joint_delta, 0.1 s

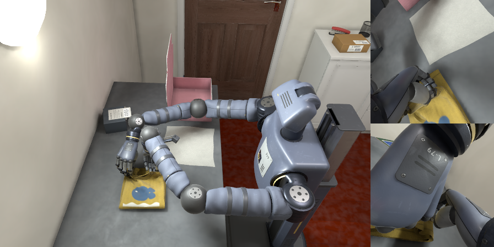R joints 75 19 -64 54 111 -61 -57, 674 -14 844, 7 33 -94, 20 92 34, 0, tips 15 43 122, 21 56 125, 4 56 125, -13 54 122, -28 55 109. L joints 91 4 -85 63 91 -89 -23, 559 -21 845, -6 51 -86, -10 85 52, 0, tips 16 -43 123, 21 -57 125, 4 -55 125, -12 -54 122, -28 -56 109. Torso joints 531. Base. Camera 429 723 1879, 1 -71 -70, -100 -2 1

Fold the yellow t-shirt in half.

R511500483495502495505515t500487503i500506501m500507501r500508500l500507500 L501507498513505517505514t498512502i500495500m500493501r500492500l500493500 B500500500
